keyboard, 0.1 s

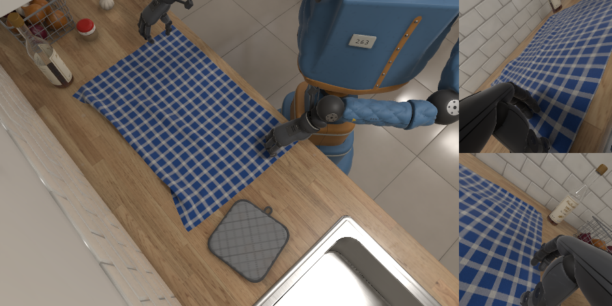R -252 937 839, -2 100 -1, -88 -2 -47, 47, tips 17 15 124, 26 78 125, 6 79 125, -15 78 121. L 163 973 436, -1 100 0, 96 1 28, 44, tips 17 -17 123, 26 -77 125, 6 -77 125, -15 -78 121. Camera 990, 0 92 38, 100 0 0

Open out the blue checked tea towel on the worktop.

R> f11 x19 thumb 1 11 -2 index -1 -6 -1 middle 0 -4 0
